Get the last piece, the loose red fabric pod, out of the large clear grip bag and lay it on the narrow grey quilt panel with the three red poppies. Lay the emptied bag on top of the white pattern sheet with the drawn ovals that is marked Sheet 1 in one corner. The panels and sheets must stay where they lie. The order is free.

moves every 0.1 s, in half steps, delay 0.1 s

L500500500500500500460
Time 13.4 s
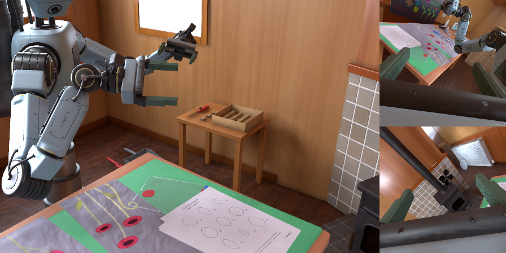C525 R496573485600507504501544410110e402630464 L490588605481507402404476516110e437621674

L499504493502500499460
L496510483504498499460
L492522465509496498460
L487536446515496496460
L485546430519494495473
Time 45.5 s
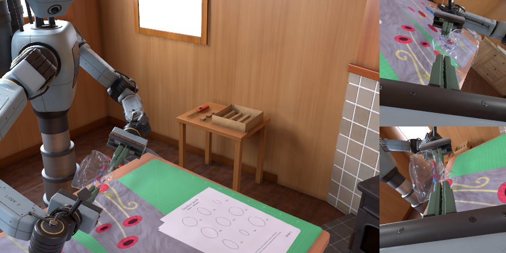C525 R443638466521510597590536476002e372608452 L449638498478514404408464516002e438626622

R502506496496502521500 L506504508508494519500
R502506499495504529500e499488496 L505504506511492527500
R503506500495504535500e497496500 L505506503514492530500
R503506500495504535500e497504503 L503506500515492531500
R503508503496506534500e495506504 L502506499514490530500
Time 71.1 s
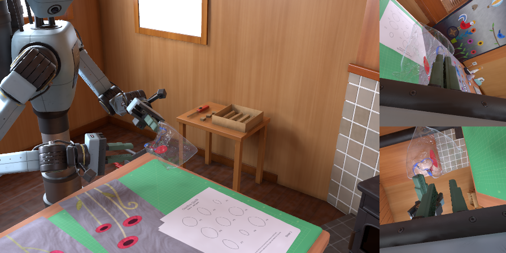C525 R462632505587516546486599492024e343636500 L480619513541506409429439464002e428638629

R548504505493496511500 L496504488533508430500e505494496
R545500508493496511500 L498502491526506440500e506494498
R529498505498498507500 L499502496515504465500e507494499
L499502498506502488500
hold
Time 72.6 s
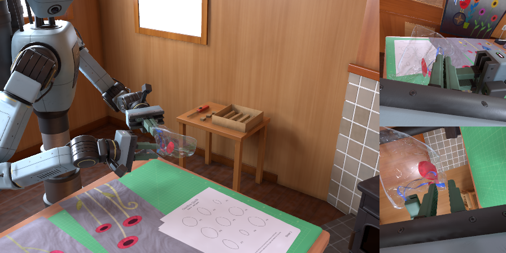C525 R480635510584526548477597488014e362642487 L479620511539507408408500460002e431636629

R504500502500500500486
hold
R501502502
R501502502
R503502500
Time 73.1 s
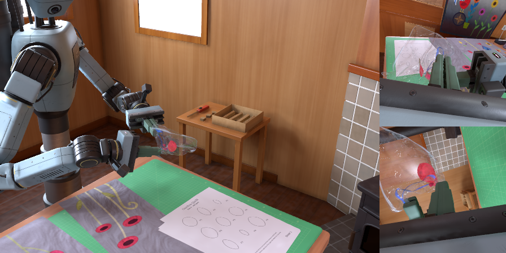C525 R481635511584526548477597487000e363642487 L479620511539507408408500460002e431636629

R503500500
hold
hold
hold
R496494498527506514500 L500496500
R493490495558512530500 L500490500
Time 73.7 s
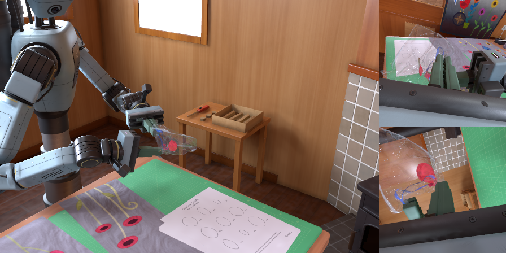C525 R481635511584526548476597490000e364643487 L479620511539507408408500460002e431636629

R491484495580518541500 L500484500
R491482495590520545500e499510521 L500482500
R491482495596520549500 L500484500
R491486492600520550500 L500488500
R491490492599522549500 L500492500
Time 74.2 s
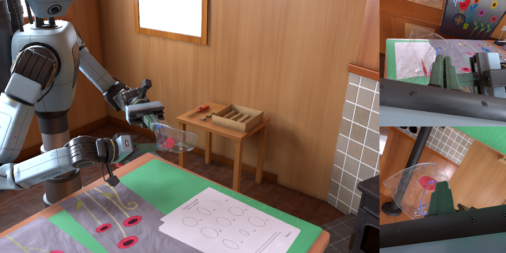C525 R479631509584520551448557563000e364645492 L479616511539507408408500460002e432635628

R489494493595520547536 L500494500
R491496495584518543500
R493498495570514536500
R496500498540508521500
R499500498
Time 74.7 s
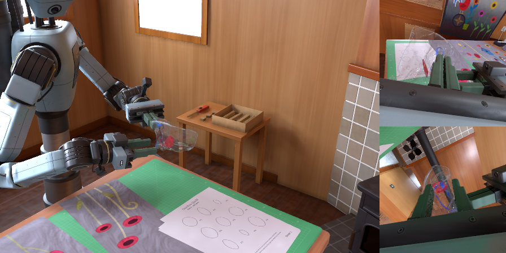C525 R476629507586514549455477586036e362647499 L479615511539507408408500460002e432634628

hold
hold
hold
R500500500502500499500
R500500500502500499505
R506500508
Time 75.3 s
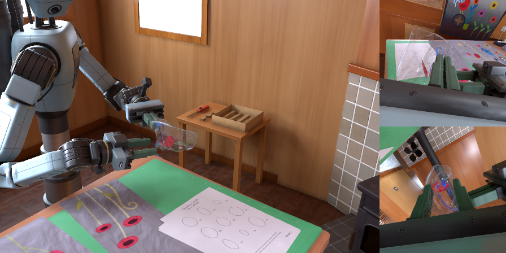C525 R476629507586514549455474586036e361647500 L479615511539507408408500460002e432634628

R514500517
R519500521
R524502520
R521502514
R515500509500500500483
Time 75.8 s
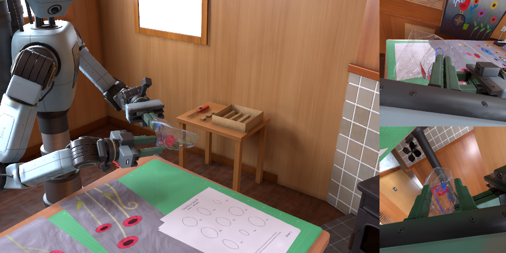C525 R481630512586513549455474586041e365649501 L479615511539507408408500460002e432634628

R508500507
R504500502500500500470
R501500502
R500500503500500500493
R500500503500500500495
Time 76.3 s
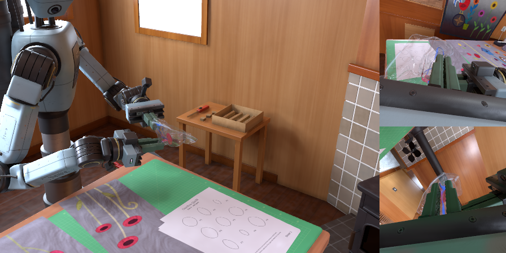C525 R483630513586514549455474586006e367650501 L479615511539507408408500460002e432634628

hold
hold
R500500500500500500495
hold
hold
R499500498
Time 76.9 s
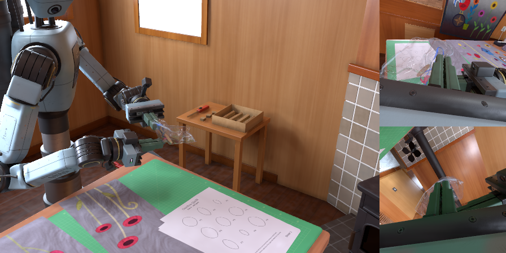C525 R483630513586514549455474586002e367650501 L479615511539507408408500460002e432634628

R497500497496498498500 L499498498
R491494492482492491500 L491488495503504497500
R483488483465484482500 L482480491505508496500
R476488473453478474500 L477478490503512495500
R472496469449476469500 L474484490503514495500
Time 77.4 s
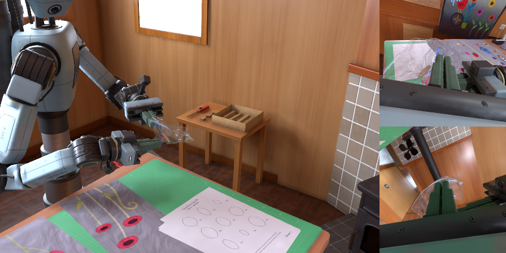C525 R481628511584515552449489585002e366648496 L477613510537508407407502463002e434633628

R470504463445474464500 L473492489505514493500
R468512457442470460500 L470502485504514492500
R464520449441468455500e503494485 L467512485504516492500
R460524445441466452500e510498490 L467522485504516492500
R459526443442464447500 L469530487504516492500
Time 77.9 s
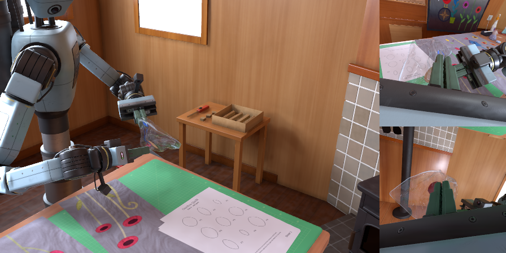C525 R472629500573517566436549559002e365644488 L469612507525510404403509476002e439627630

R458528441442464444500 L466536486502518490500
R455528441445464444500 L466540486502518490500
R455526444449464443500 L469540487501516492500
R457522450452464441500 L470540488501516492500
R458520454454466442500 L470538488501516492500
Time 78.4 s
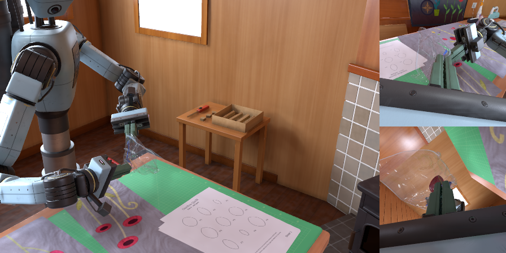C525 R460635485558520579464593503002e368642483 L460623502510512401402517492002e444620631

R460518460459468446500e502478468 L472532491501514492500
R463514463464470449500e487460452 L477526493499512493500
R466510468468472454500e480454449 L481518495501512494500
R472508471473476460500e486458457 L484514500501510494500
R484506480482486478500e491472473 L493506503
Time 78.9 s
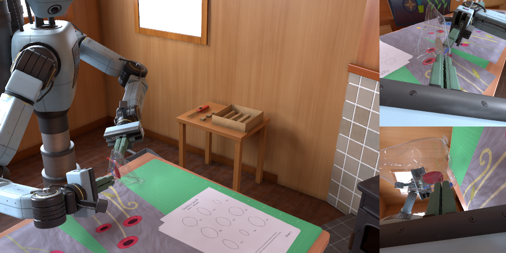C525 R450637476543522587518593468002e368636475 L452632499498514401403524506002e449611627

hold
R498506491496500501500
hold
L508496509
R498506491
hold
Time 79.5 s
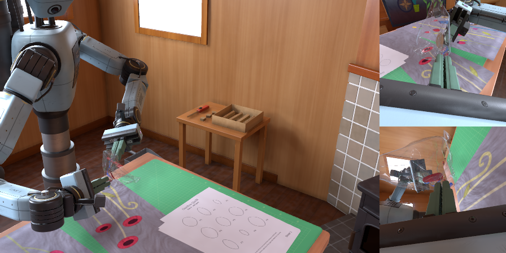C525 R448637475540522589530588464002e367633472 L450634498495515401404526508002e449610625

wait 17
R498504494486496483500e491488492 L506500508496500498500
R499502498477492462500e492492493 L506504508493500495500
R501502502473488450500 L503508507492500491500
R502500506471486441500e498502504 L503512507492500491500
R502498509468484435500 L504512505492500491500
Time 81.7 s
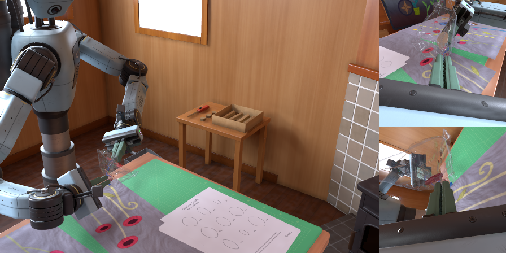C525 R448637476540523589553573457002e366633472 L451635498495512401405530508002e448611625

R500500513467482434500e498504507 L501514502492500491500
R503500516469482433500e497504505 L500516500492500491500
R504500517471484436500 L499516498494500489500
R503502516475486443500e504516515 L499514496495500491500
R502502512479488455500e495502504 L500510497495500494500
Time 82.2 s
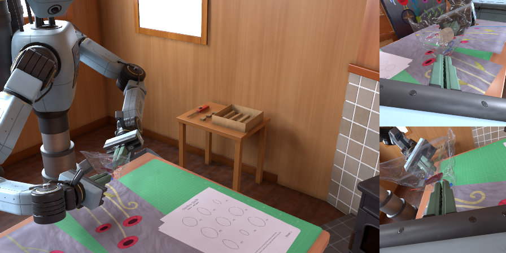C525 R448636479540524588588516456002e366635474 L451639498496506400408539506002e446615625

R501502507487492474500e495494497 L499504498496500495500
hold
R501500502499500498500 L500500500
hold
hold
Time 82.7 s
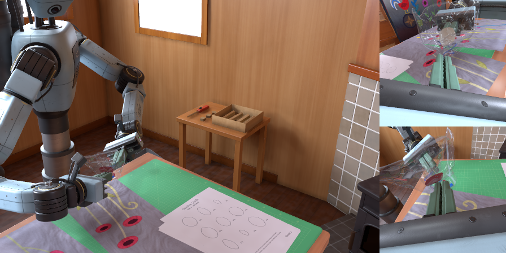C525 R449637481540525588592492461002e365635474 L451640498496503400409542505002e445617624

hold
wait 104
R508490504510516512500 L511490504500494523500
R516482507524532527500 L524480511499488547500
R519478511533542535500 L531474516495484561500
R523478512539546538500 L535474518491482569500
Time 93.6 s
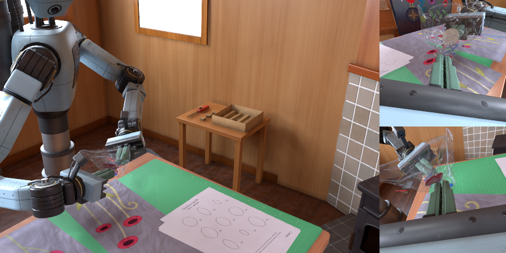C525 R451634482551521584584509447002e363635477 L454637500501503400402520500002e445618626

R524478514547550539500 L539474520489482576500
R526478513554552538500 L540476521486482581500
R527480514560550536500 L542478520483482583500
R527484514566548531500 L542480520480482583500e428576494
R527486514570548526500 L543484522477482583500e418574481
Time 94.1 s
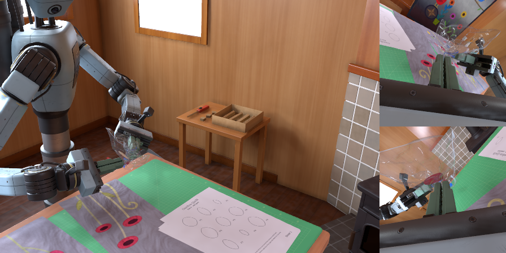C525 R458629486580509560542563435002e351636488 L465630505518497402416448486002e437630631

R526488513569544522500 L543488522474482580500e414566469
R524492511568540517500 L540492521473484575500
R523498510566536511500 L538494518473486568500
R520500509561532505500 L535496518474488560500
R518500506551526503500 L531500516476488550500
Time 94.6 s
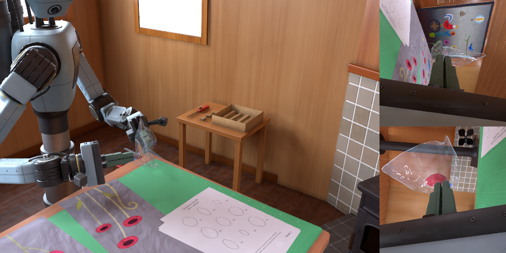C525 R465627490596495527511597478002e343637502 L475627509534493406473404497002e417645623

R508502501530514502500 L520500512485492530500
hold
hold
hold
R498502494 L505498503
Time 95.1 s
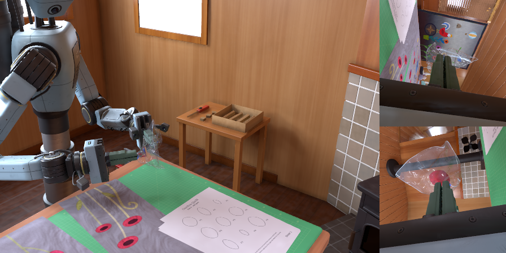C525 R467627491598491517509599496002e343638507 L477627511538492408492400505002e410647619

hold
hold
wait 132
R490496490480496498500 L493498498509500482500
R483490488462488495500 L482500491520504464500
R477488488451482493500 L475502484524506450500
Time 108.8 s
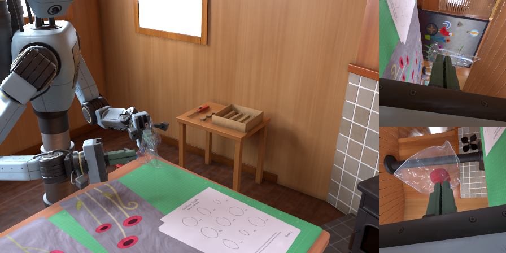C525 R466626490598492521511599487002e343638506 L476627510537493407484401501002e411647619

R476490489444480488500 L471506483526508443500e545484530
R474492490439478485500 L465508479528512439500
R475494492438476481500 L461512477528514436500
R475500494437472476500 L459518474526516433500
R473506496437472473500 L456522474524518431500
